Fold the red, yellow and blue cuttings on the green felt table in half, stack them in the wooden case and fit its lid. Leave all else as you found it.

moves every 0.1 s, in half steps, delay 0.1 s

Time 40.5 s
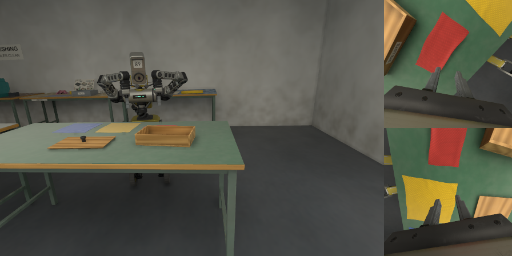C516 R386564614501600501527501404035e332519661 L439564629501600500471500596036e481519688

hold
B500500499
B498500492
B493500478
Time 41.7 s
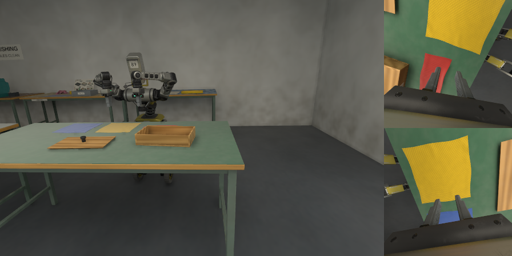C516 R344564635501600500494500400035e309519694 L399563632500600500505500600036e460519673

B486500454
B490500468
R502500499 B495500483
L502502499
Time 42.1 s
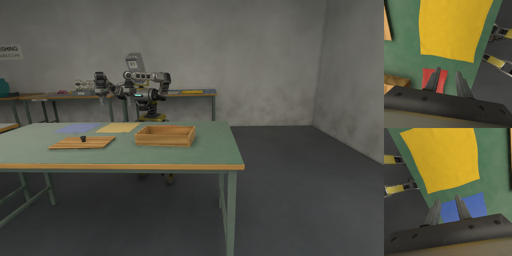C516 R331564646501600500482500402035e303519711 L385563636500600500517500598036e449519669

R502500499 L502502499
hold
R502500500
hold
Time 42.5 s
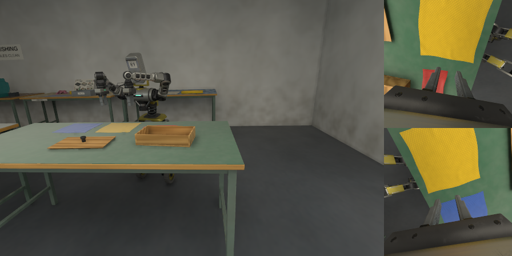C516 R331564646500600500482500402035e303519712 L385564636500600500518500598036e448519669

hold
R500506500500500500510 L500506500500500500510
R497536495500498500500 L500536500500498500500
R493570488500494500500 L498570500500494500500
R493588486500492500500 L499588498500494500500
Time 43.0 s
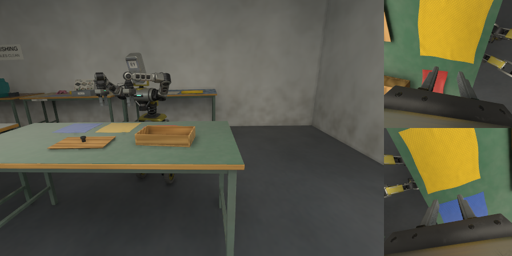C516 R331566645500600500482500402045e302520711 L385567636500600500517500599046e449520669

R493588488500494500500 L499588498500494500500
R492586490500494500500 L498586500500494500500
R493586488500494500500 L498586500500494500500e501526488
R494582490500494500500 L500582500500496500500e500524490
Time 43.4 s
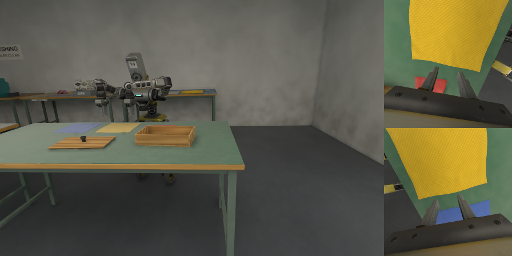C516 R329585643500600500487500401045e299529708 L384585636500600500513500599046e450527665

R497574493 L500572500500496500500e498524489
R499558496 L500558500e498522491
R500544498 L500544500e499516494
R500532502 L500532502
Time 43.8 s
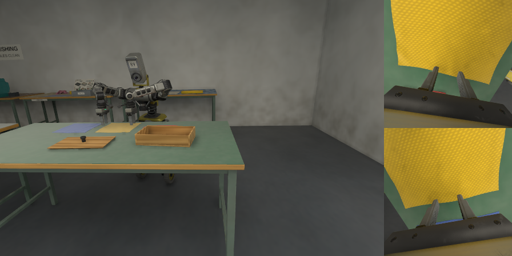C516 R328601641500600501490501401045e298536706 L385601635501600500510500600046e450532663

R498522500 L500524500
R498512500
hold
hold
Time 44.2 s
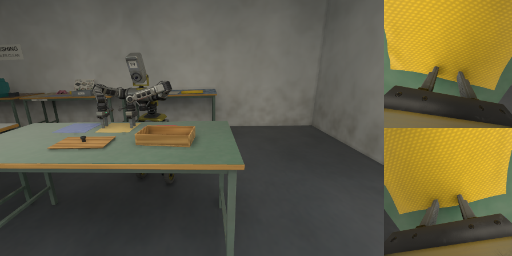C516 R328606641500600500490500401045e298538705 L384606636500600500510500600046e449534662

R500504498500500500490 L500506498500500500490
R500504498500500500490 L501506496500500500490
R499506496500500500490 L501506496500500500490
R499504496500500500490 L499506494500500500490
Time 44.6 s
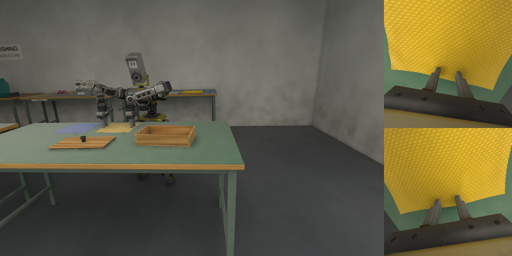C516 R328606641500600500490500401029e298538705 L384606635500600500510500600027e449534662

R499504496500500500490 L499506496500500500490
R499504496500500500490 L499506494500500500490
R499504496500500500491 L501506496500500500490
R500504498500500500492 L501506496500500500492
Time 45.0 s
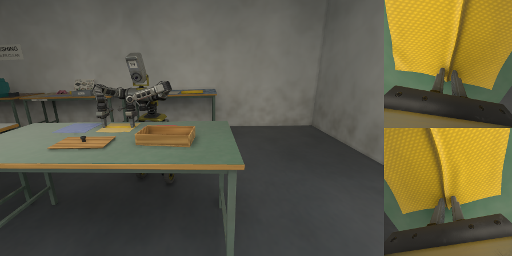C516 R328606640500600500490500401010e298539705 L384606635500600500510500600014e449534662

R500504500500500500495 L500506500500500500493
hold
L502506500502500500495
hold
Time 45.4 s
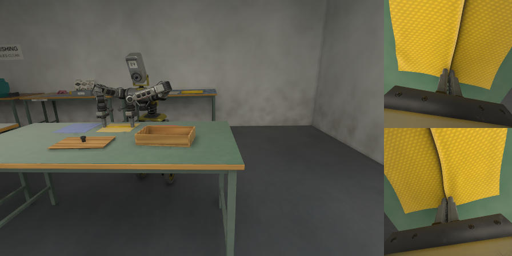C516 R328606640500600500490500401003e298539705 L384606635500600499510501600003e449534662

hold
R498466483494500501500 L501466486494502499500
R498428467487498501500 L499428469486502499500
R495410450479498503500 L495410452477500503500
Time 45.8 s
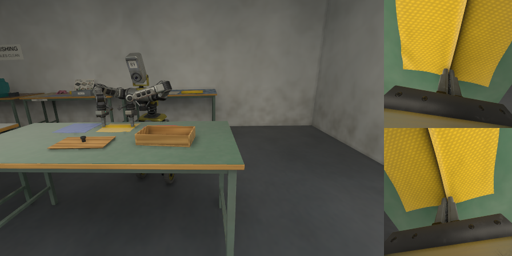C516 R328601638500600497490497401003e299538705 L384601632500600497510503599003e449533662

R494416437472500504500 L494418437472500504500
R492422428469500503500 L494424429469500503500e491466512
R492426428467500502500 L492426428467500502500e489466514
R492434430467500502500 L492434430467500502500
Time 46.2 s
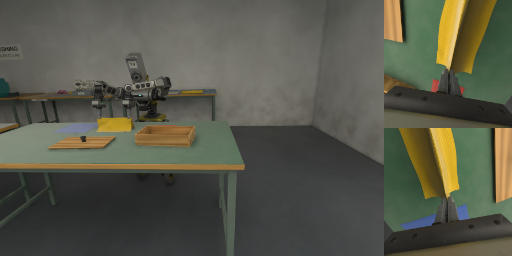C516 R327583624498597477491477403003e303532705 L383583619498597476510524597003e449526665

R494452437469500503500 L494452437469500503500
R498494467479500503500e499490504 L498492467479500503500
R500536502 L501534502
R501562537504500499500 L504564536504500499500
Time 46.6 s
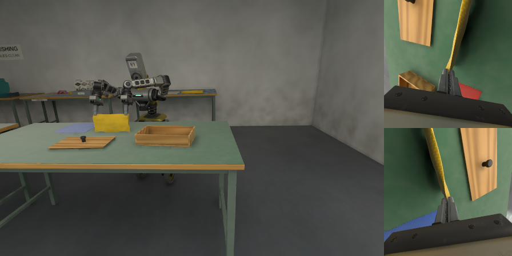C516 R326577615496591459492459409003e306530705 L382577609496591459509541591003e447523666

R504572561513500499500 L506572561513500499500
R507572574515500499500 L507572574515500497500
R509568574513500499500 L509570574513500499500
R507560565511500498500 L507560565511500498500
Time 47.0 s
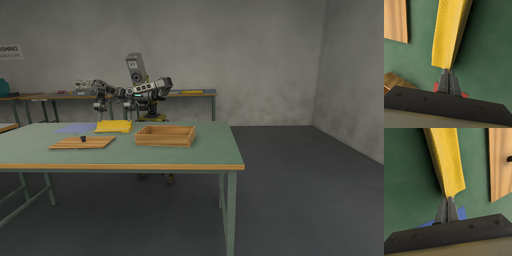C516 R327592628497594466492466406003e297529709 L383592622497594466510534594003e451527666

R506548555509500498500 L506548555508500500500e506504499
R503536542 L504536542e502500500
R501526531 L503524531e502504500
R502514517 L502514517
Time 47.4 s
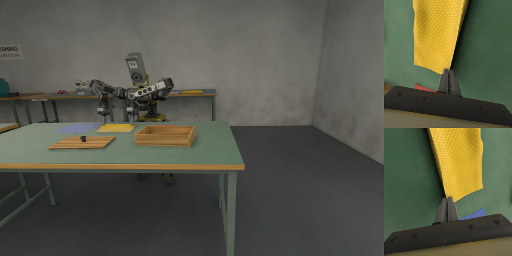C516 R328602638498596471491470405003e291529712 L384602633497595470510530595003e453528665

R501504506
hold
L500500500
R500500500500500500532 L500500500500500498533
hold
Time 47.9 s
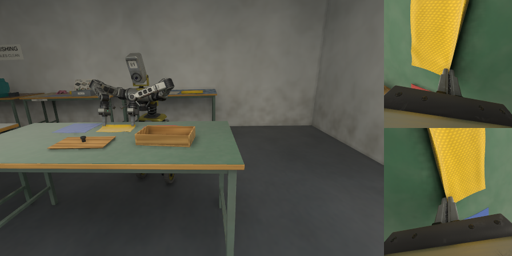C516 R328603640498596471491471405003e290529713 L384603634497595470510530595003e454529665

hold
hold
R501494504 L501494504
R503468523500502502500 L502468525
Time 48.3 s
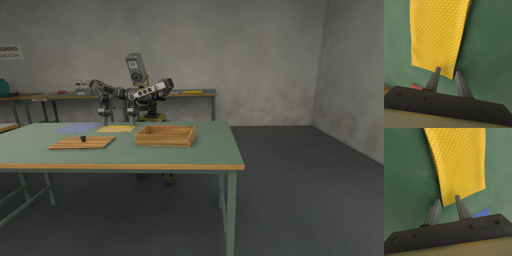C516 R328603640498596471491471405035e290529713 L385603634498596471510529595036e453529665

R504436542501502502500 L503436542502498500500
R502414535508500500500 L500414533510498500500
R494410515517500498500 L494410515517500498500
R470424505519498498500 L471424512519498498500
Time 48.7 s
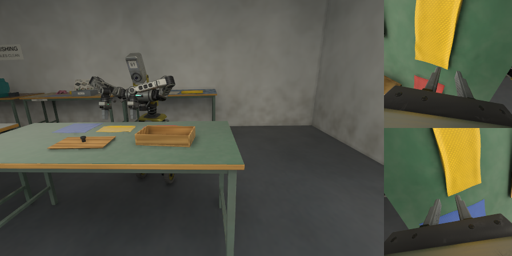C516 R328589646497597474491474404035e288523718 L385589641498597475509525596036e456525668

R447444508515494499500e490488514 L442442519515494499500e441468498
R423460511513492499500 L420460526511492498500e421468496
R412468514510490500500 L410468532510490500500e412474498
R406474515510490500500 L405474535510490500500
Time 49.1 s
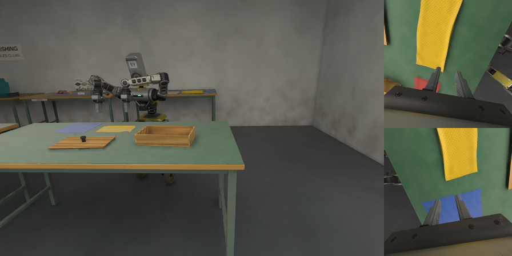C516 R316577648499599485495485401035e286520721 L372577645500599485505515599036e445518669

R406474517510490500500 L405472535508490500500
R408472515510492500500 L406472533508490500500
R408472515510492500500 L406472533510490502500
R408472515508490500500 L403474535510490502500
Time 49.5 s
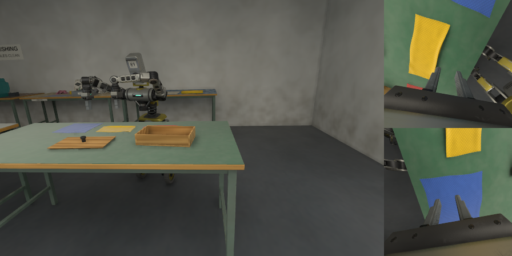C516 R296571652500600492502492400035e280522726 L351571653501600492497508600036e425515669

R408472517508490502500 L403474535508492500500
R408472517510490502500 L405472535508492500500
R414474515510492500500 L413474531508492502500
R447484508 L446484520506494501500
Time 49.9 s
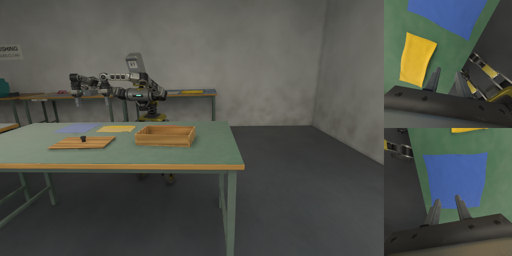C516 R276565655500600498509499400035e277524727 L331565660501600499491501600036e403517674

R481496502502498500500 L482496508
hold
R502500499 L500500498
R500500500500500502500
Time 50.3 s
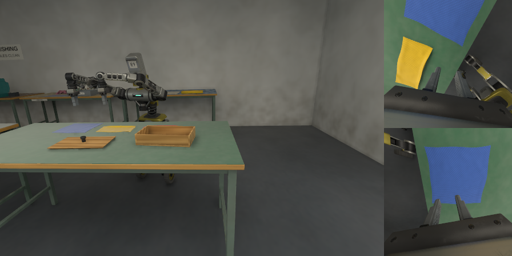C516 R271564656500600500511500401035e278525726 L326564662500600501489499599036e396519678

hold
L500498498
hold
L499500498
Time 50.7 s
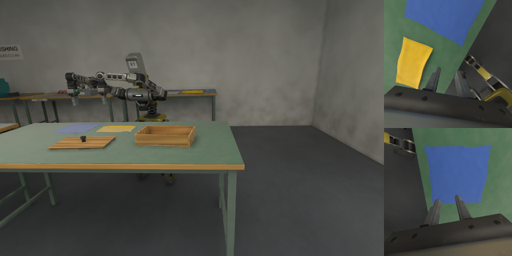C516 R271564656499600500511500401035e278524726 L326563662500600501489499599036e396519678

hold
hold
hold
B504500497
B515500488
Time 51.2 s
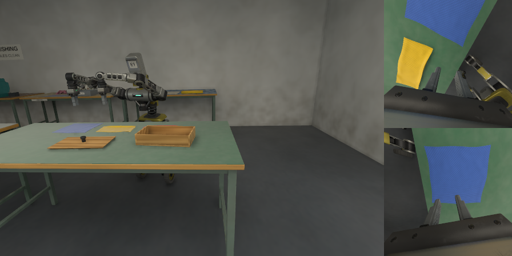C516 R271564656499600500511500401035e278524726 L326564662500600501489499599036e395519678

B531499476
B545499466
R496502499 B553498460
L498500500 B555498458
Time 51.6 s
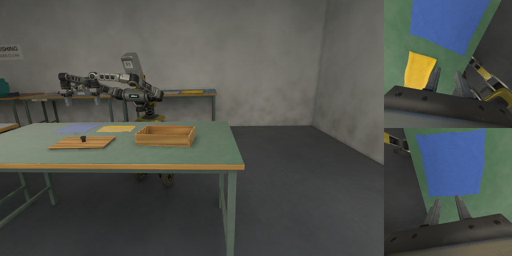C516 R258564652499600500503500400035e271524722 L313564653500600501497499600036e386519667

R500500502 B551498460
L500500502 B541499467
B527499478
B511500491
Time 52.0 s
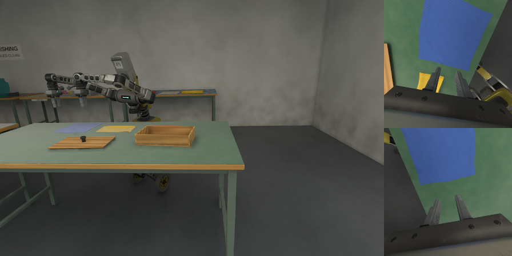C516 R238564648500600500492500400035e258524716 L292564643501600501508499600036e365519647

R504498501 L504498501
hold
hold
hold
